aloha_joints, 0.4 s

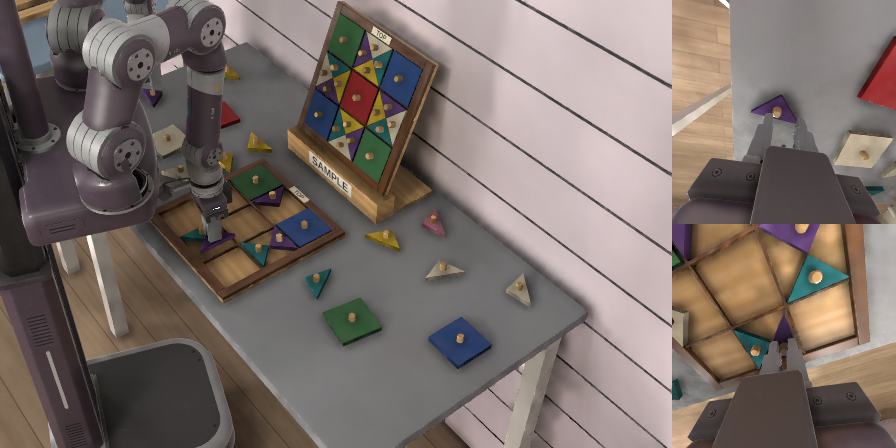R joints -31 22 62 107 2 -10 21, 238 -83 62, 0 -1 -100, 12 -99 1, 13. L joints 63 44 33 92 2 12 -46, 220 508 60, 0 -2 -100, 32 -95 1, 32. Torso joints 824. Base. Camera 30 -1441 1389, 24 68 -69, 95 -33 1
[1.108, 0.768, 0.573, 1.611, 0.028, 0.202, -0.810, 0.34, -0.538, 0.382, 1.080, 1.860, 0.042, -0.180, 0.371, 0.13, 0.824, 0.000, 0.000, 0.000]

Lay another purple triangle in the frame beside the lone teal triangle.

[1.106, 0.792, 0.573, 1.592, -0.013, 0.192, -0.760, 0.34, -0.539, 0.407, 1.089, 1.836, 0.013, -0.191, 0.402, 0.00, 0.824, 0.000, 0.000, 0.000]
